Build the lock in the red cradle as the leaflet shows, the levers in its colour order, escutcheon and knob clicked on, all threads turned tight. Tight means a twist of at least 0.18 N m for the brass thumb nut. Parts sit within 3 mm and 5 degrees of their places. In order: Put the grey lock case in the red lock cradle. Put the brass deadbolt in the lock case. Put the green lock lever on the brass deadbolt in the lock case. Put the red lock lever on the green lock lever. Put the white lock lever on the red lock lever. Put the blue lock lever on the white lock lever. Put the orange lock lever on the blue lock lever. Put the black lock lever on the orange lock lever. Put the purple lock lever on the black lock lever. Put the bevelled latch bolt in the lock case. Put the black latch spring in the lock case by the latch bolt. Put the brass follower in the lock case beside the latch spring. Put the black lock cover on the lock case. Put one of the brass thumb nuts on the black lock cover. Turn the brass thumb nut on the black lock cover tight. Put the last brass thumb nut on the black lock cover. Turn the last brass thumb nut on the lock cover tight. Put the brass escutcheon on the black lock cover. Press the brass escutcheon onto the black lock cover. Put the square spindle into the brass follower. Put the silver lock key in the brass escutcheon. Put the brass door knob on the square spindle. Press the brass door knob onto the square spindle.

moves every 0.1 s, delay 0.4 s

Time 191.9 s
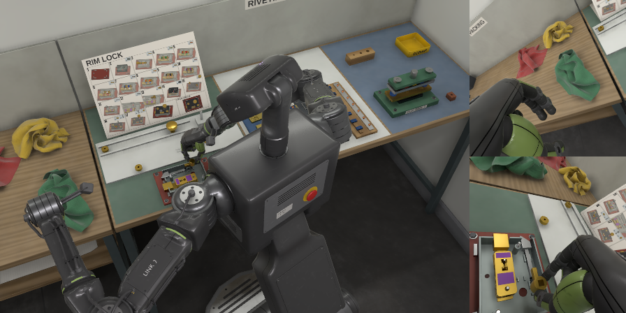C550 R454819516491598484403496525006t515531624i516559626m506545563r490543556l478542551e553766550 L377766422500600500561500420036t515479625i524428626m506428626r490460566l478461560e433731340

hold
R501502500
R501505501499499501500
R501506501
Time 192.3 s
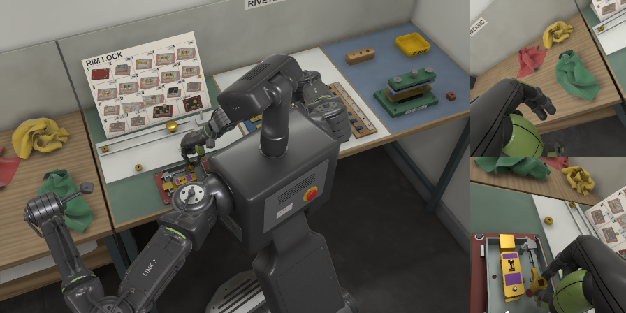C550 R454820516492598483403496525006t515531624i516559626m506545563r490543556l478542551e552765550 L378766422500600500561500420036t515479625i524428626m506428626r490460566l478461560e433731340

R501507502
R501508501
R501509500
R501508499
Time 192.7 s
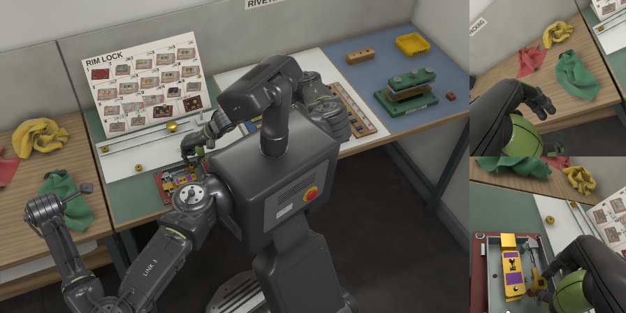C550 R454822516491598482403496524006t515531624i516559626m506545563r490543556l478542551e553766549 L378766422500600500561500420036t515479625i524428626m506428626r490460566l478461560e433731340

R501505500
R501502500
hold
hold
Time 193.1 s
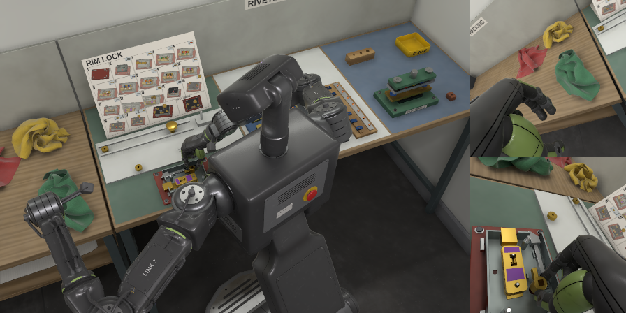C550 R454826516491598482403496524006t515531624i516559626m506545563r490543556l478542551e553768548 L378766422500600500561500420036t515479625i524428626m506428626r490460566l478461560e433731340

hold
R502500500
hold
R502501500
hold
R501500500
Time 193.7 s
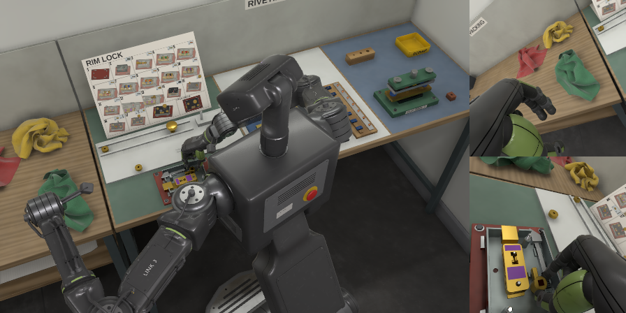C550 R454827516491598482403495524006t515531624i516559626m506545563r490543556l478542551e553769548 L378766422500600500561500420036t515479625i524428626m506428626r490460566l478461560e433731340

R500500501
R500500500
hold
R502499499
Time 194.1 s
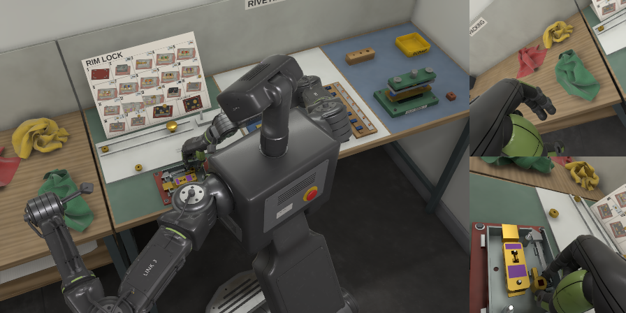C550 R454828516491598482403495524006t515531624i516559626m506545563r490543556l478542551e553769548 L378766422500600500561500420036t515479625i524428626m506428626r490460566l478461560e433731340

R502500499
Rt502508498
R501500500
R501500500
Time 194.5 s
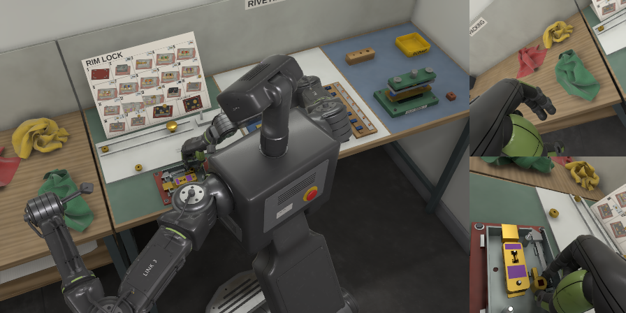C550 R454828516491598482403495524006t515531624i516559626m506545563r490543556l478542551e553769548 L378766422500600500561500420036t515479625i524428626m506428626r490460566l478461560e433731340

hold
hold
Rt501504499i501496499
Rt499500500i500499500
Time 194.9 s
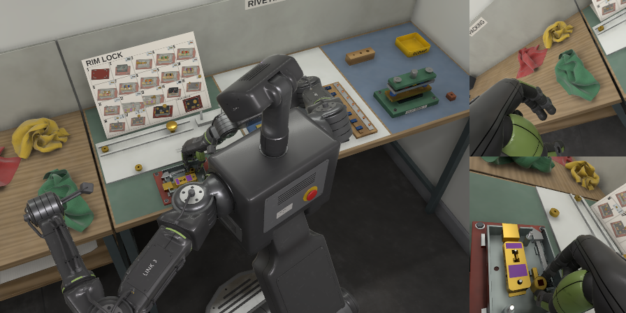C550 R454828516491598482403495524006t516531624i516559626m506545563r490543556l478542551e553770548 L378766422500600500561500420036t515479625i524428626m506428626r490460566l478461560e433731340

Rt500498500i500502500
Rt500496500i499504500
Rt500493500i499511499m500500502r500499502l500499501
R501499501i499511499m500501504r500500504l501498505
R501496501t499499500i499511499m500499504r500499504l500499503
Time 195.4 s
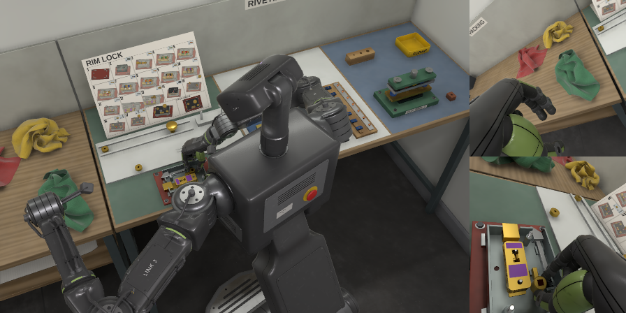C550 R454829516491598482403495524008t516529625i516559626m506545563r490543556l478542551e553770548 L378766422500600500561500420036t515479625i524428626m506428626r490460566l478461560e433731340

R501492501t499502500i499510500m500498507r500498506l501499506
R501488501i499505501m500499506r500498505l501499504
R501484500i500498501m500500506r500499504
R501483500i500495501m500500502r500500502l500500502
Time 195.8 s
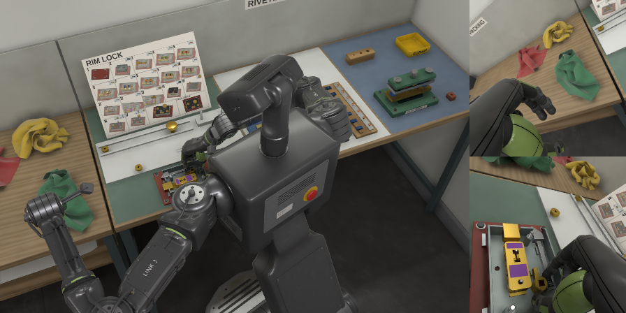C550 R454829516491598482403496524016t516524625i516564625m506545565r490542558l478541552e553770548 L378766422500600500561500420036t515479625i524428626m506428626r490460566l478461560e433731340

R501485499m500500502r500500502l500500501e498490505
R501490499
hold
Rm500500501
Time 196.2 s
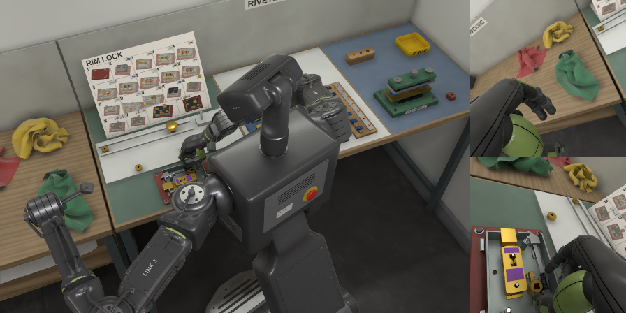C550 R454824516491598482403495524018t515525625i515573625m506544572r490540564l479539558e553768549 L378766422500600500561500420036t515479625i524428626m506428626r490460566l478461560e433731340

hold
R501499500500499500500t500495500i500504500
R497497499501496500500t500494500i500506500
R492495497502493500500
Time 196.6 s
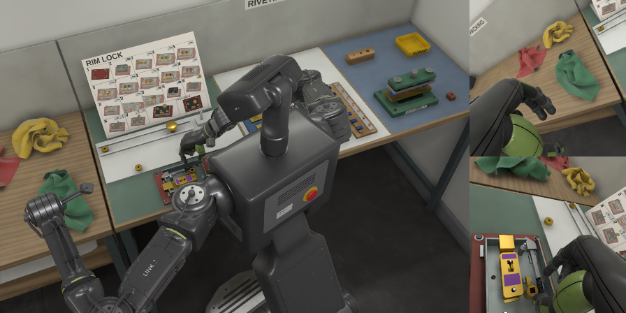C550 R454820516491598482403495524016t515526625i515568626m506544574r490540566l479539559e553765550 L378766422500600500561500420036t515479625i524428626m506428626r490460566l478461560e433731340

R486495496503489499500
R483497495504486499500
R482498495504485499500
R483498495504484499500
R484498495504484500500
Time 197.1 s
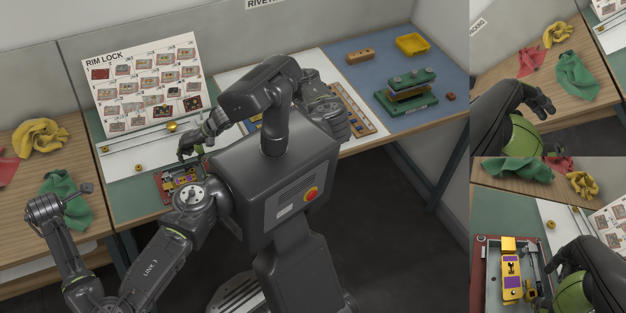C550 R452819516492598483402495518023t515520625i515573626m506544574r490540566l479539559e550764550 L378766422500600500561500420036t515479625i524428626m506428626r490460566l478461560e433731340

R484499495505484500500
R484499494505484500500
R483498494504485501500
R482499494504485501500
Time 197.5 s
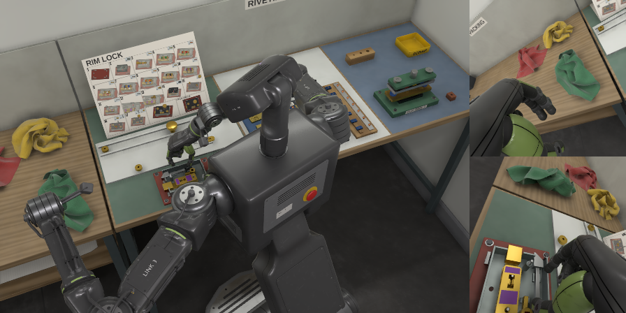C550 R443818513498599489400497492024t515520625i515574626m506544574r490540566l479539559e537758550 L377766422500600500561500420036t515479625i524428626m506428626r490460566l478461560e433731340

R483500494504485501500e476497491
R487502496503488501500e481498492
R491504498502492501500
hold
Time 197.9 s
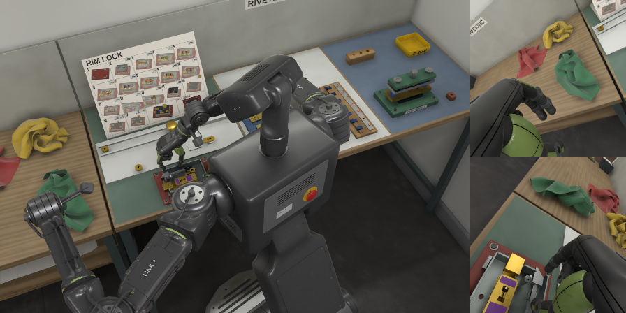C550 R436818511499600494404497472024t515520625i515574626m506544574r490540566l479539559e530756548 L378766422500600500561500420036t515479625i524428626m506428626r490460566l478461560e433731340

R500500499501499501500
hold
hold
R502504500
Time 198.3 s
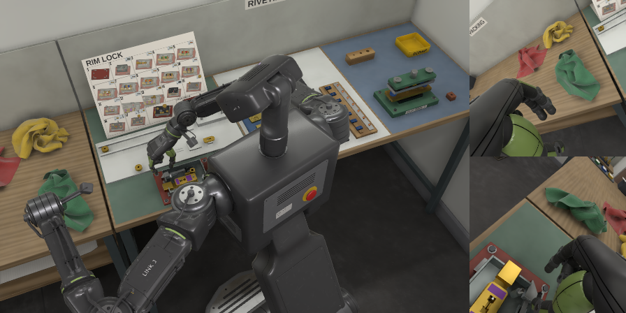C550 R429820509499600498411498454024t515520625i515574626m506544574r490540566l479539559e522755544 L377766422500600500561500420036t515479625i524428626m506428626r490460566l478461560e433731340

R503509501
R503512501
R502512501
R501510500500501500500
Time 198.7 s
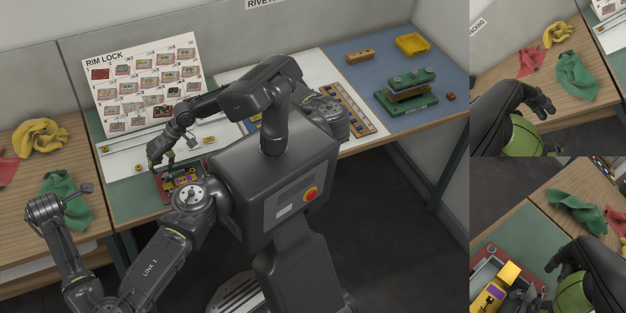C550 R429820509498600499411498454024t515520625i515574626m506544574r490540566l479539559e522756544 L378766422500600500561500420036t515479625i524428626m506428626r490460566l478461560e433731340

R501508500
R501504499
R500500499
R499499499
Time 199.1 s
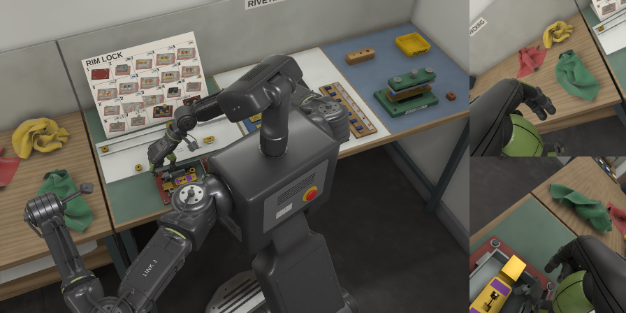C550 R430825509498600499411498454024t515520625i515574626m506544574r490540566l479539559e522758543 L378766422500600500561500420036t515479625i524428626m506428626r490460566l478461560e433731340

R499499500
hold
R501498500
R502498500
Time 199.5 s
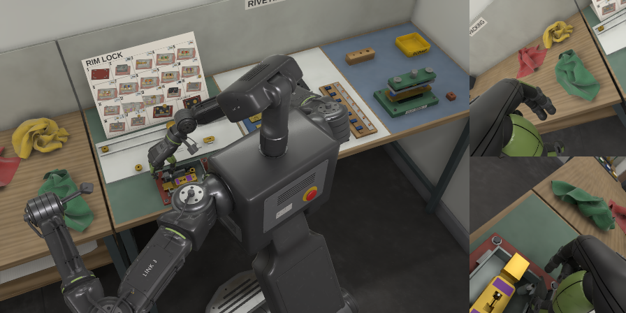C550 R430828509498600499411498455024t515520625i515574626m506544574r490540566l479539559e521760543 L378766422500600500561500420036t515479625i524428626m506428626r490460566l478461560e433731340

R503496500
R503490500
R503485500
R502482500
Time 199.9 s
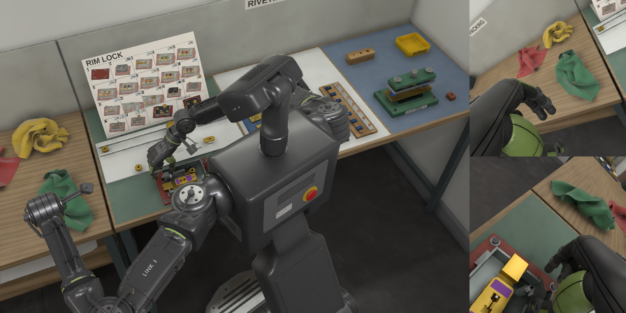C550 R429828509498600499411498455024t515520625i515574626m506544574r490540566l479539559e521760542 L378766422500600500561500420036t515479625i524428626m506428626r490460566l478461560e433731340

R502483500
R502489500
hold
hold
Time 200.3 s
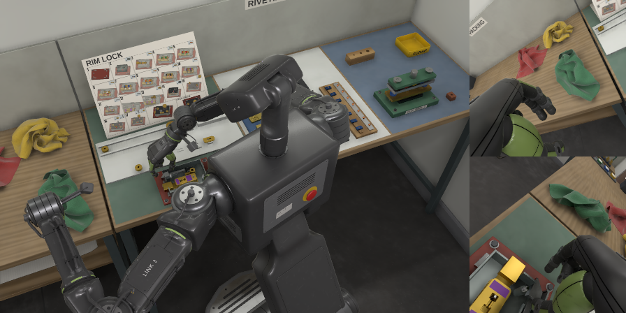C550 R430823509498600499411498455024t515520625i515574626m506544574r490540566l479539559e522758544 L378766422500600500561500420036t515479625i524428626m506428626r490460566l478461560e433731340

R501505500
R501510499
R501513499e496504497
R501512500
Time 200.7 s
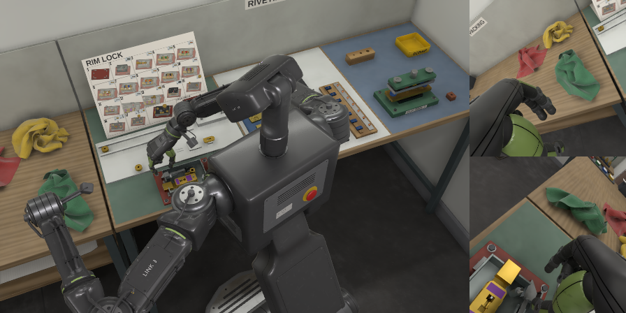C550 R430820509498600499411498455024t515520625i515574626m506544574r490540566l479539559e522756545 L378766422500600500561500420036t515479625i524428626m506428626r490460566l478461560e433731340

R501510500
R501509500
R500505500
R499500499
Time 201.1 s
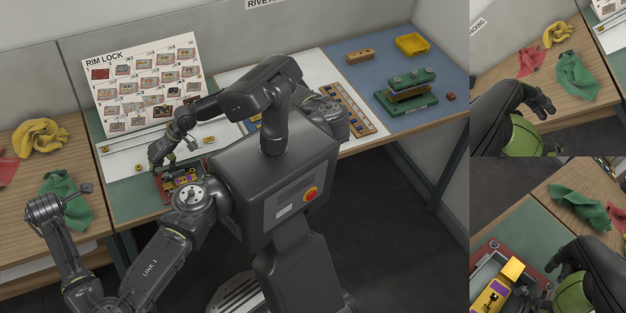C550 R430825509498600499411498455024t515520625i515574626m506544574r490540566l479539559e522758544 L378766422500600500561500420036t515479625i524428626m506428626r490460566l478461560e433731340

R499498499
R499499499
hold
hold
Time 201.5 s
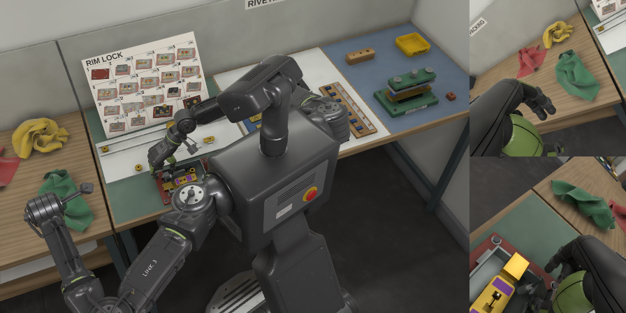C550 R429828509498600499411498455024t515520625i515574626m506544574r490540566l479539559e521760543 L378766422500600500561500420036t515479625i524428626m506428626r490460566l478461560e433731340

hold
hold
R500498499
hold
hold
